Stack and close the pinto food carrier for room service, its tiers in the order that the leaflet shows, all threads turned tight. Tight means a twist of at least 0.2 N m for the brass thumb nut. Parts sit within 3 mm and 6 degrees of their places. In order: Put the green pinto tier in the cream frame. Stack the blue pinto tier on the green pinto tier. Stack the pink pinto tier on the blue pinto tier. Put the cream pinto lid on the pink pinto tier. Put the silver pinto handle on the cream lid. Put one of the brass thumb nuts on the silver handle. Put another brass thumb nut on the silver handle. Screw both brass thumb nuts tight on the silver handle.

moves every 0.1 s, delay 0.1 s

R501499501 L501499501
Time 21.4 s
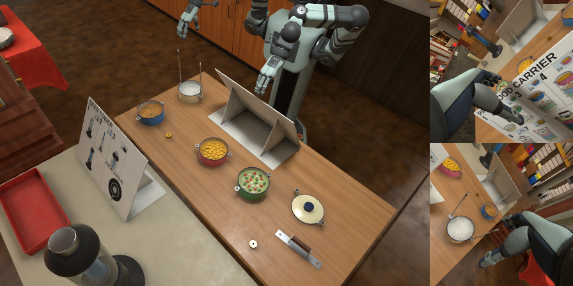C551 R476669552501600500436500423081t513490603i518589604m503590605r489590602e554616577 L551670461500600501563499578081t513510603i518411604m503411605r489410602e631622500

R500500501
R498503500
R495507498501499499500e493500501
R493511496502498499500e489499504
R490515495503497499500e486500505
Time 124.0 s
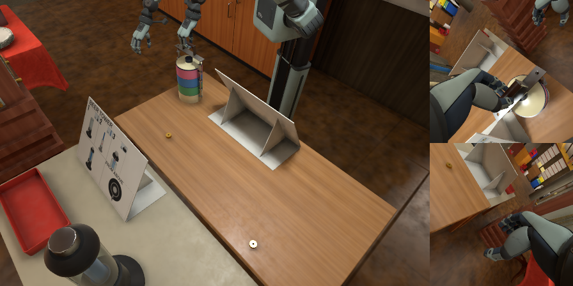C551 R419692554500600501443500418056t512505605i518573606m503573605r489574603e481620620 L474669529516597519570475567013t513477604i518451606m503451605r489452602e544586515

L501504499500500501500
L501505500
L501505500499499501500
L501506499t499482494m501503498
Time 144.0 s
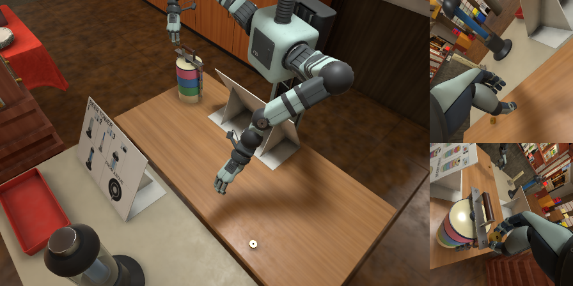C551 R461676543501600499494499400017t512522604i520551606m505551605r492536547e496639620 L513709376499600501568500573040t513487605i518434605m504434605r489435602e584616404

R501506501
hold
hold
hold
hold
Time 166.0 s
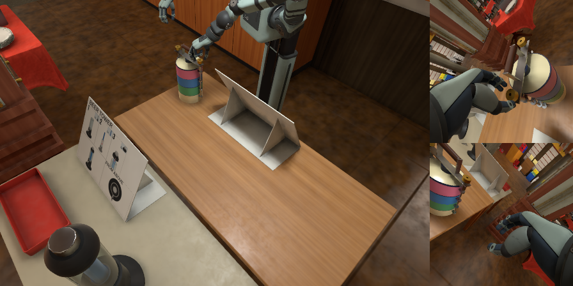C551 R448674589511599489429500430032t513517604i520562605m505562605r492534555e479622675 L487677516497600505600502507032t513484605i520439605m505439605r492466553e576598498

R509498475497518498500e492488472 L502499498513510499500
R509498475497517498500 L501500499513510499500
R509499476496517498500 L501500500513510499500
R509499476496518498500 L501500499512508499500
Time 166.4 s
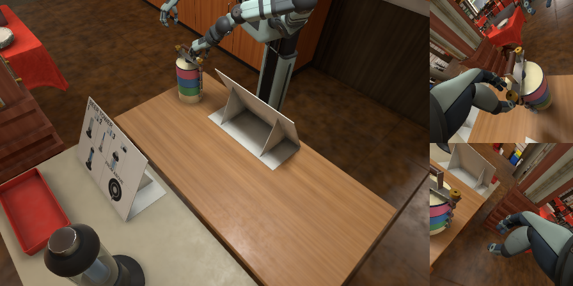C551 R452674576510598480411500454032t513517604i520562605m505561605r492534555e476616662 L488677516502596527600501490032t513483605i520439605m505439605r491466555e578606490

R510498476496518498500 L501499499509506499500
R510498476496518499500 L501501500506505499500
R509498476496518499500 L501503501504503500500
R509499476496517499500e512482457
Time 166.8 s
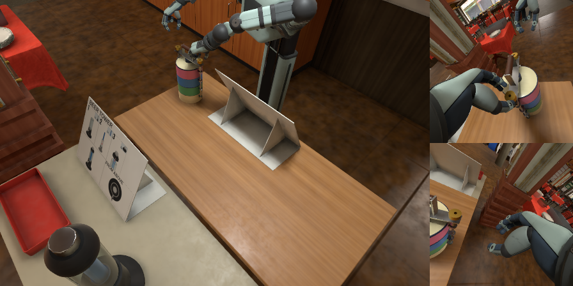C551 R455673566506596474403500477032t513517604i520562605m505561605r492534555e477609645 L488677516505593537599501484032t513483605i520439605m505439605r491466555e577609487

R510499476496517499500e518480456
R510498477496518499500e520483456
R509498477496518500500e522487456
R509499476496518500500e525490456
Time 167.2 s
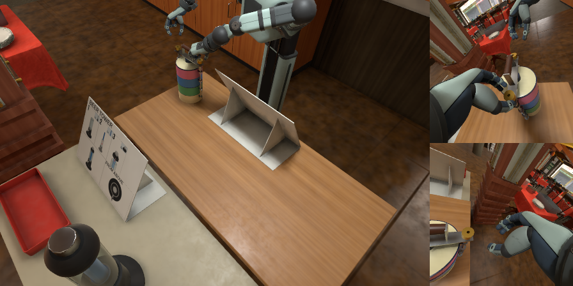C551 R458673555499595468400500504032t513517604i520562605m505561605r492534555e486601626 L488677516505593538599501483032t513483605i520439605m505439605r491466555e577610487

R509500477496517500500e526494457
R508503480497515501500e525498462
R507508486498512501500e521501469
R504510493498506501500e513502480
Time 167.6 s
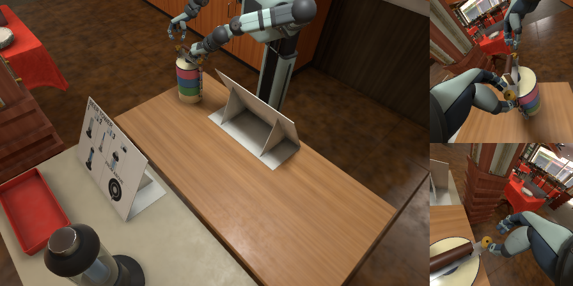C551 R461674545490593465404500528032t513517604i520562605m505561605r492534555e496600609 L488678516505592538599501483032t513483605i520439605m505439605r491466555e577610487

R501510499499502500500e505502491
R500507502
hold
hold
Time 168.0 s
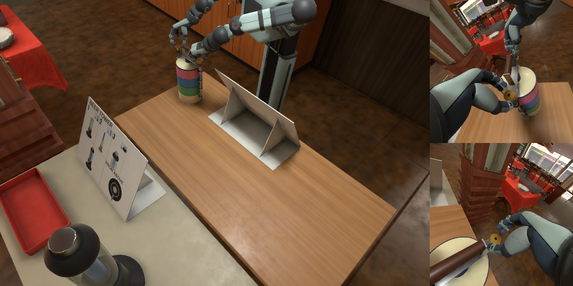C551 R461677543488593464405500532032t513517604i520562605m505561605r492534555e498600607 L488677516505593538599501483032t513483605i520439605m505439605r491466555e577610487

hold
hold
hold
L500499503
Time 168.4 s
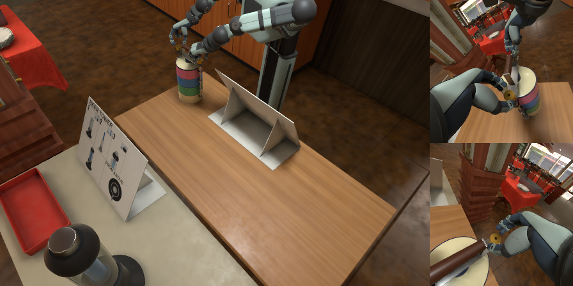C551 R462677543488593464405500532032t513517604i520562605m505561605r492534555e498600607 L488677516505592538599501483032t513483605i520439605m505439605r491466555e577610487

R500499503
hold
L500500502
hold
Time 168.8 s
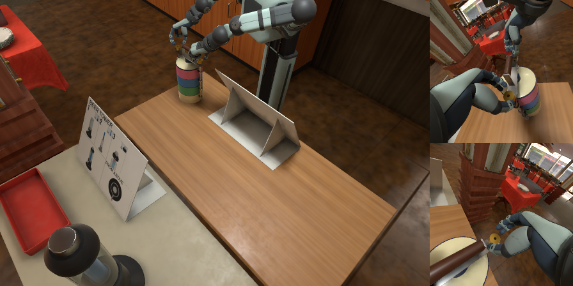C551 R461677544488593464405500532032t513517604i520562605m505561605r492534555e498600607 L488677516505593538599501483032t513483605i520439605m505439605r491466555e577610487

R501500501500498500500 L500499501500498500500
R500500502500488501500 L501499501499488500500
R498500503500476501500 L502500502499476499500
R497500504500464501500 L503501504499463499500
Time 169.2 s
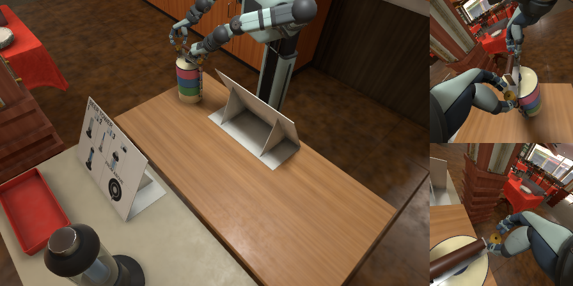C551 R461678543492593463402499519032t513517604i520562605m505561605r492534555e494599614 L488678516501593538600501496032t513483605i520439605m505439605r491466555e579608488

R496501504500454500500 L503502504500453500500e498483513
R496501504500452500500 L502502504500452500500e484484515
R495501502499454500500 L501502502500454499500e468485520
R496501500499456500500 L501502501500456500500e456479534
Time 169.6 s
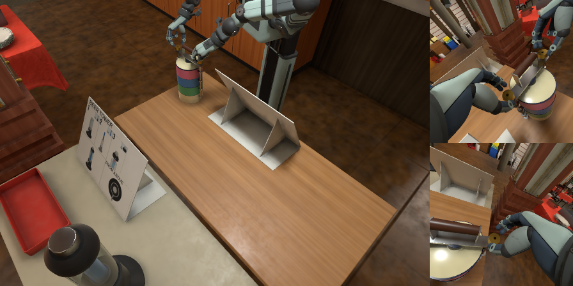C551 R461678545517593467411500454032t513517604i520562605m505561605r492534555e481605636 L488678517478593530580500559032t513483605i520439605m505439605r491466555e574601495

R497500499500455500500 L502501502499455500500
R499499499500455500500 L502500503499455500500
R500499499499452500500 L502499504499452500500e450491562
R500499498499450500500 L502500504500448500500e453498566
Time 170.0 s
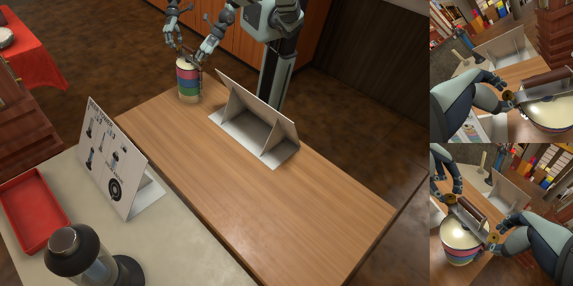C551 R460678544535592485461500408032t513517604i520562605m505561605r492534555e474613638 L488679517464593509525501597032t513483605i520439605m505439605r491466555e553592520

R500500497500457500500 L501500503500455500500e465501562
R502500498500467500500 L501499502500467500500e476505545
R504500499500482500500 L502499501500482500500
R504498499500494500500 L502499501500494500500
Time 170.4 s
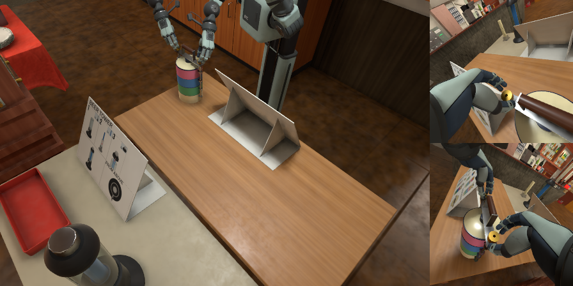C551 R460679544538592506518499402032t513517604i520562605m505561605r492534555e473619626 L487679518465593487467501594032t513483605i520439605m505439605r491466555e543593539

hold
L502500500
hold
hold
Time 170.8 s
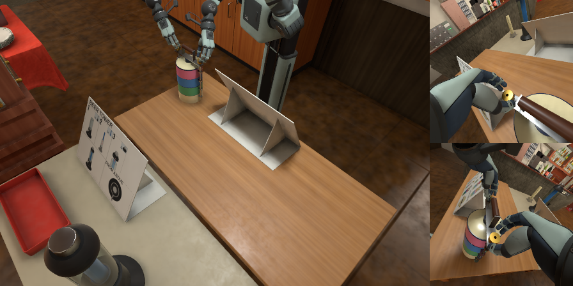C551 R460678544538592507520499402032t513517604i520562605m505561605r492534555e473619626 L488679518465593486465501594032t513483605i520439605m505439605r491466555e542593539

R501500500 L501500499
R502500499 L501500498
R502500499
hold
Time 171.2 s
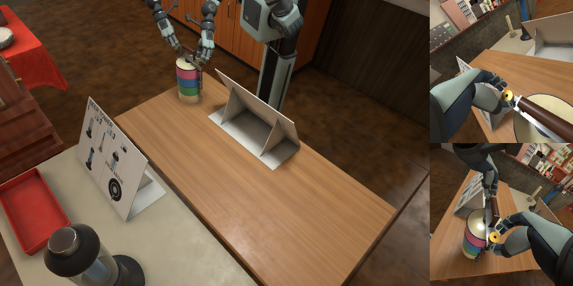C551 R460679544538592507520499402032t513517604i520562605m505561605r492534555e473619626 L488679517465593486465501594032t513483605i520439605m505439605r491466555e542593539

hold
R502503499501500501500 L502502500500501501500
R502506499501500502500 L503504501
R502506499 L503505501500501501500
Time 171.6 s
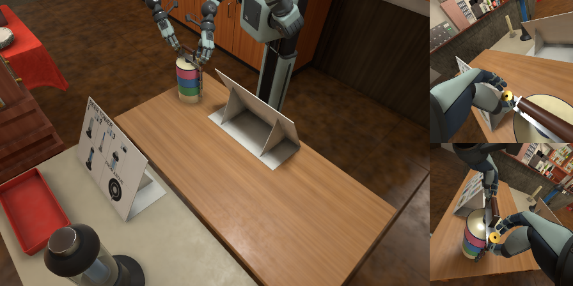C551 R460680544537593507520500402032t513517604i520562605m505561605r492534555e473619625 L488680517465593487466501594032t513483605i520439605m505439605r491466555e542593538

R502506499 L502505501
L502503501
hold
hold
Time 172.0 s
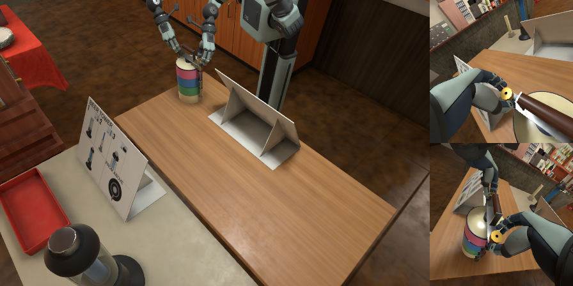C551 R460682543536593508520500402032t513517604i520562605m505561605r492534555e473620624 L488681517464592487466500594032t513483605i520439605m505439605r491466555e542594538

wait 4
R502499501
hold
hold
R501499500
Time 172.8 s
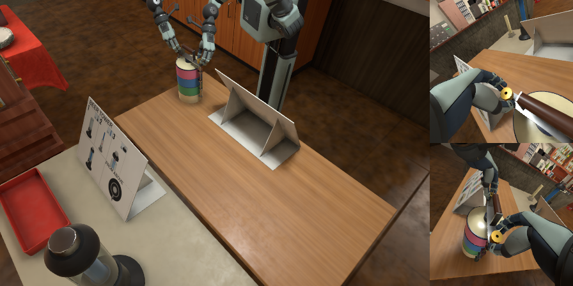C551 R461682543536593507520500402032t513517604i520562605m505561605r492534555e473620625 L488681517464592487466500594032t513483605i520439605m505439605r491466555e542594538

Rt500503500i500497500m500496500 L501499501t500496500i500504500m500504500
R501500501500501500500t500505500i500496500m500495500 Lt500494500i500505500m500505500
Ri500496500m500495500 Li500506500m500505500
R501499500t500504500i500496500m500495500 Lt500495500i500506500m500505500
Rt500504500i500496500m500495500 Lt500496500i500504500m500505500
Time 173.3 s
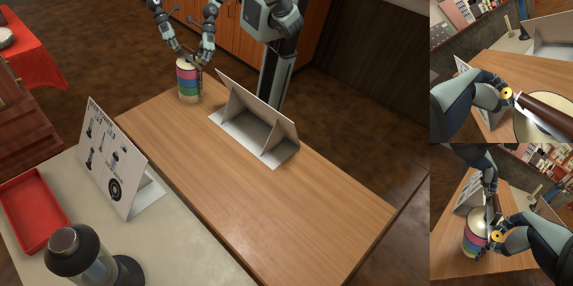C551 R461682544537593507519500402023t513521604i520558605m505556605r492534555e473620625 L488681518464592487466500594022t513478605i520444606m505444605r491466555e542594538

R502500499t500499500i500496500m500494500 L502500499t500498500i500500499m500501500
Ri500496500m500499499 Lt500495499i500504499m500502499
Ri500496500 Lt501489497i499506498m500504498r500500498
Rt500502500i500499500m500498499 Lt501485495i499508498m500506497
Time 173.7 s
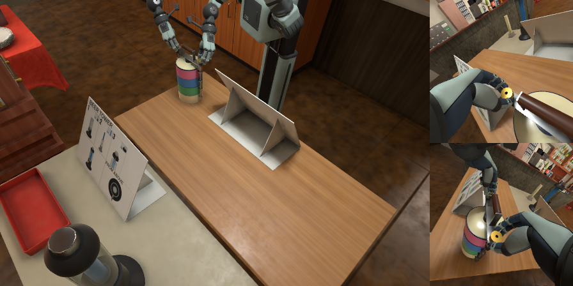C551 R461682543536593507519500402021t513520605i520553605m505554605r492534555e473620625 L488681517464592487466500594018t513477605i520446605m506446605r491466554e542594538

Rt500507499i500499499m500495499 Lr500500498
Rt501512497i499497498m500493498r500500497 Lt501485496i499509498m499507498r500500498
Ri499496498 Lr500500498
R501499501500507500500 L502499500500507500500r500500498
R501499501500518500500r500500498 L501499499500518500500m500506498r500500498
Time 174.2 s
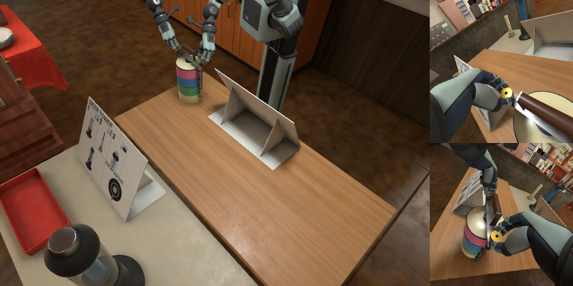C551 R460682543537593506515500401018t512522604i520553605m505552605r492534552e473619626 L488681517464592488470501595018t513477605i520446606m505447605r492466551e543593537

R501499502500531500500i500495499r500500498 L501500498500531500500
R501498503500544501500r500500498 L501500497500544500500r500499498
R501498504500548500500 L500500497500548500500
R502499503500546500500t501512498i499494499m500493498r500501498e507487514 L500500498501546500500
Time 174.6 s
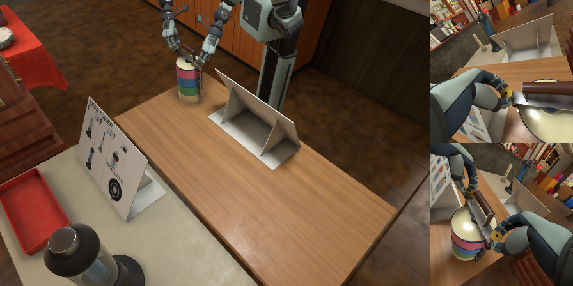C551 R460682544532593481449500414018t512523604i521553605m505552605r492534550e475613638 L488681517464592514537500593018t513476605i520446606m505446605r491465549e556590521

R502499503500543500500t502513497i498493498m500492497 L499500499501543500500r500499498
R502499503500542500500r500501498 L499500500500542500500
R502499503500541500500t502514496r500501498 L499500500500542501500
R503499503500543500500 L498500501500544501500
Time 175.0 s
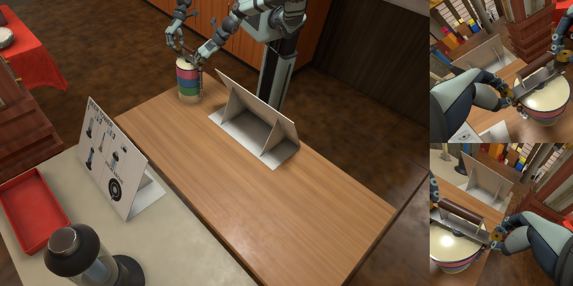C551 R460682544514593466407501462017t513522604i520553605m505552605r492536547e481605633 L488681516479592533585500552017t513476605i520446606m505446605r491464547e575601495

R503499503500548500500 L497500502499548501500e516535468
R503499503499548500500 L497499502499548501500
R503499502499539500500 L498499502499539501500
R502499503499528500500 L499499503499527501500
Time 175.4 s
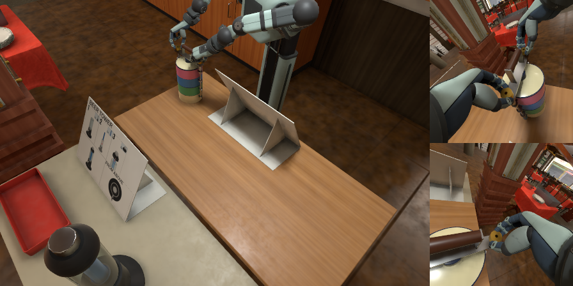C551 R461682544492593464402499519017t512522604i520553605m505552605r492536547e493601611 L487682516500592539600501497018t513476605i520446606m505446605r491464547e577611486

R501499503499515500500 L500499503500514501500
L500499503500504500500
L501499503
hold
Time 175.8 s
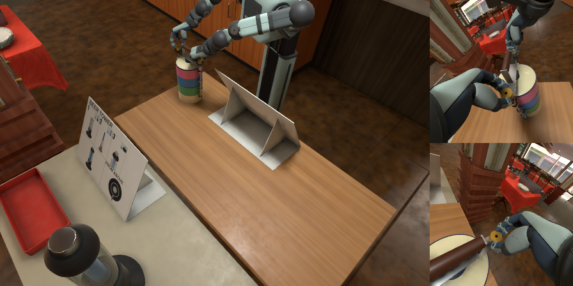C551 R461682545488593465405499532017t512522604i520553605m505551605r492536547e496602607 L487682516505592539599502484018t513476605i520446606m505446605r491464547e576612486

hold
Rt501508498i500497499m500496498 L501499502500500500500t501492498i499505499m500503499
R500499502500501500500t500501500i500499500m500499500 L500499502500501500500t500499500i500501500m500501500
Rt500499500i500501500m500501500 Lt500501500i500499500m500499500
hold
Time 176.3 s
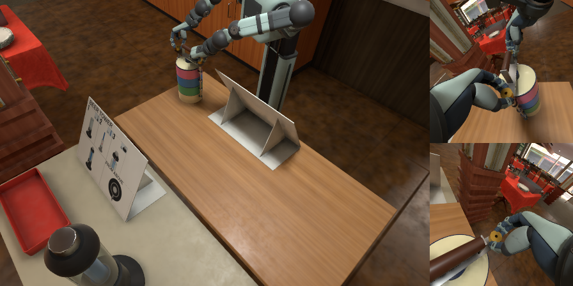C551 R460682544487593465405499533019t512520605i520553605m505552606r492536547e496602606 L487682516505592539599502484020t513478605i520445606m505446606r491464547e576612486

Ri500502500m500501500 L501500502t500500499i500499500m500499500
Rt500500499m500502500 L501500501t500501500i500499500m500499500
R502500500500498500500t500496500i500504500m500505500 L501500500500498500500t500504500i500495500m500496500
R503499499500495500500t500494500i500506500m500509500r500499504 L502499500500495500500t500506500i500493500m500494500r500501504
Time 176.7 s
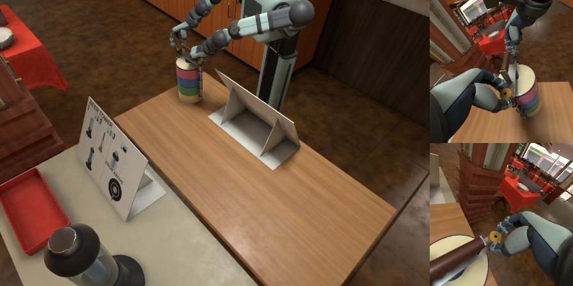C551 R460682545487593465405499532022t512519604i520555605m505554605r492536547e496602606 L487682517505592539599502484022t512479605i520444606m505444606r491464547e576612486

R502499499500487500500t500496500 L503499500500487500500t500504500i500495500r500502505
R500499500500476500500t501500500i500504500r500499505 L503499501500476500500r500502506
R498499502500463500500r500499505 L503499503499463500500r500501504
R497499502500454500500t500502500 L503499504499454499500r500500503
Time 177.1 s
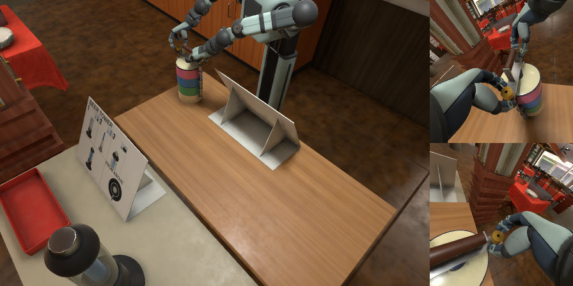C551 R461682543501593464400499496033t513516604i520561605m505562606r492534553e489601618 L488682516491592538598501521033t512484605i520438606m505439606r492466553e580609487

R497499502500453500500t500501500 L503500504500454499500t500499500r500500502e482481518
R497500501500457500500r500500501 L502500503499457500500e468484520
R498500498500458500500 L502500501499458500500
R499499497500458500500 L502500501499458500500
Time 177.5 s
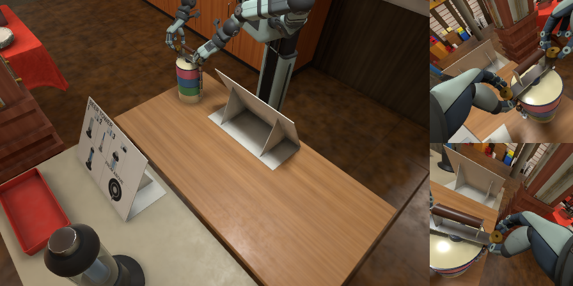C551 R461682544522593471420500440032t513517604i520562605m505562606r492534555e478608637 L488681517472592526569501572032t512483605i520438606m505439606r492466555e568599499

R499499499499459499500 L502499503499459500500
R500500499499454499500 L502499504499454500500
R500500498500449500500 L501499504499449500500
R500500497500455500500 L500500504499454500500e462505557
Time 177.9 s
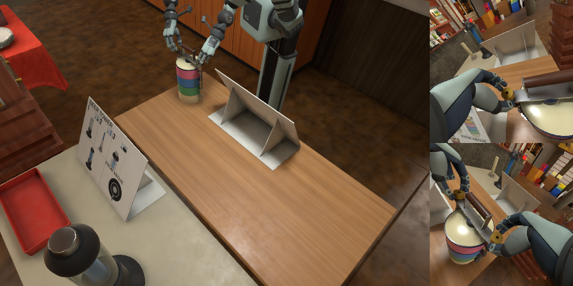C551 R461682543536593491475500403032t513517604i520562605m505562606r492534555e474615633 L488681517462592502510502599032t512483605i520438606m505439606r492466555e548592527

R502500497500465500500 L501500503500464500500e474507545
R503499499500480500500 L502499502500480500500
R504499500500493500500 L503499501500493500500
hold
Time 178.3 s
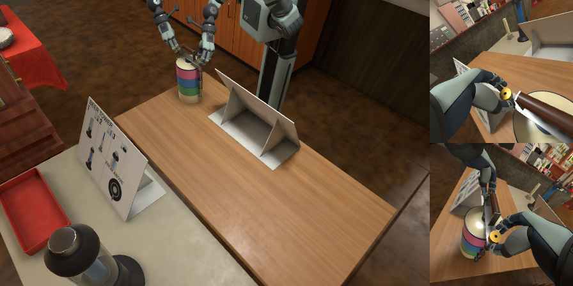C551 R460682543537593507519500402032t513517604i520562605m505562606r492534555e473620625 L488681517465592485466503594032t512483605i520438606m505439606r492466555e541594539

hold
L500500500500500500500
R500499500500500500500
Rt500502500i500498500m500497500 Lt500497500i500505500m500503500
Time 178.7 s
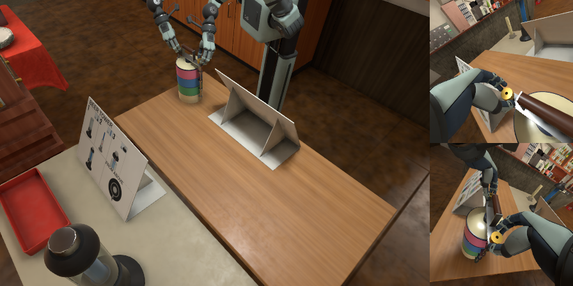C551 R461682543537593507519500402032t513517604i520562605m505562606r492534555e473620624 L488681517465592485466502594032t512483605i520438606m505439606r492466555e541594539

R501500501t500505500i500496500m500494500 L502500501501500501500t500494500i500508500m500506500
R501500502i500496500 L502501501502500501500i500508500
Rt500504500i500496500m500494500 Lt500495500i500508499m500506500
R502499500t500499500i500496500m500494500 L501500499t500495500i500503499m500506500
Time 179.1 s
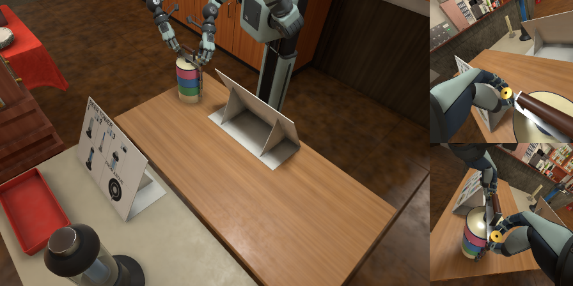C551 R460682543537593507520500402023t513521605i520557605m505556606r492534555e473620625 L488681517464592486466501594020t513478605i521445606m505445606r492466555e541594538

Rt500499500i500496500m500494500 L501500499500501500500t500500499m500506500
Ri500496500m500499499 Lt501495499i499506499m500502499
Ri500496500m500500499 Lt501488497i499508498m500503497r500500498
R501500500i500495500 Lt501483495i498509497m500505496
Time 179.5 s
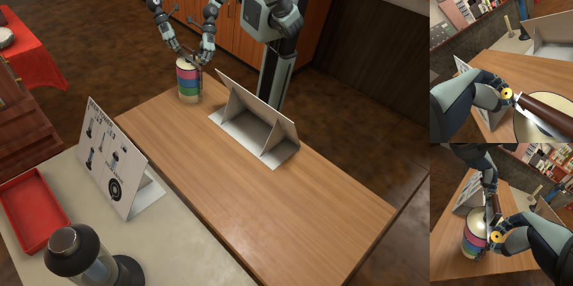C551 R461682543537593507520500402021t513519605i520553605m505553605r492534555e473620625 L488682517464592487467501594019t513478605i521447606m505447605r492466555e542594538

Rt500503500i500499500m500499500 Lr500500497
Rt501508499i499498499m500496499 Li498509497m499506498
Rt501514497i499496498m500494498r500500497 Lr500500498
R501499501500504501500t501512497i499495498 L502499500500503500500i499510497r500500498
